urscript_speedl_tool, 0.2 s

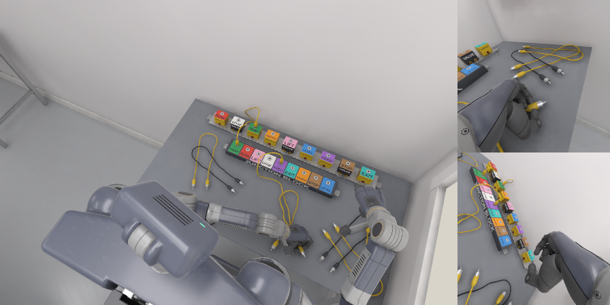R 408 1008 362, 23 95 21, -14 -18 97, 10, tips 18 29 106, 17 65 108, 6 44 74, -10 40 66, -22 39 60. L 239 1240 258, 17 91 -39, -92 0 -38, 2, tips 18 -34 105, 19 -58 107, 6 -44 72, -10 -40 64, -21 -39 58. Base. Camera 1236, -3 87 49, 100 3 0

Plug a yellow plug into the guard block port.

speedl(in_tool([0.000, 0.000, 0.000, 0.00, 0.00, 0.00]), a=5) # right
rq_move(227) # right
set_thumb([0.000, 0.000, 0.000]) # right
set_index([0.000, 0.000, 0.000]) # right
set_middle([0.000, 0.000, 0.000]) # right
set_ring([0.000, 0.000, 0.000]) # right
set_little([0.000, 0.000, 0.000]) # right
speedl(in_tool([0.000, 0.000, 0.000, 0.00, 0.00, 0.00]), a=5) # left
rq_move(255) # left
set_thumb([-0.002, 0.011, 0.009]) # left
set_index([-0.002, -0.009, 0.009]) # left
set_middle([0.000, 0.000, -0.014]) # left
set_ring([0.000, 0.000, -0.013]) # left
set_little([0.002, 0.000, -0.012]) # left
set_base([0.000, 0.000, 0.00])
